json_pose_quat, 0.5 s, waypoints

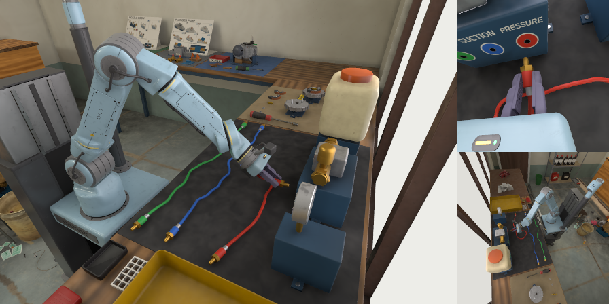R 627 179 917, 81 3 -59, 3 -100 -1, 16. Base. Camera 787 -388 1405, -40 73 -55, 88 47 -1
{"arm": {"position": [0.627, 0.179, 0.917], "rotation": [0.011, -0.891, -0.012, -0.453], "gripper": 0.016}, "base": [0.000, 0.000, 0.000]}

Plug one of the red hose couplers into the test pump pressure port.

{"arm": {"position": [0.643, 0.173, 0.918], "gripper": 0.000}}
